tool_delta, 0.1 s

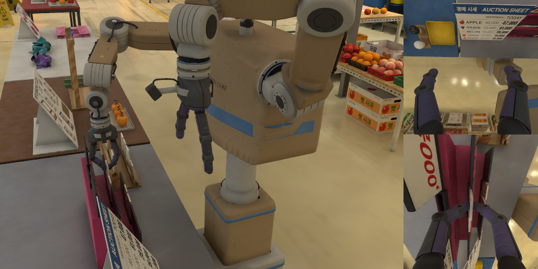R -297 688 1177, 3 100 2, 94 -3 33, 0, tips 0 -8 145, 0 8 146. L -10 377 718, 0 100 0, -39 0 92, 126, tips 0 75 146, 0 -74 147. Base. Camera 888, 1 44 90, 100 -2 0

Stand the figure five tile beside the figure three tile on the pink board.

R500500506t500510495i500485492 L500500500500500500500 B500500500
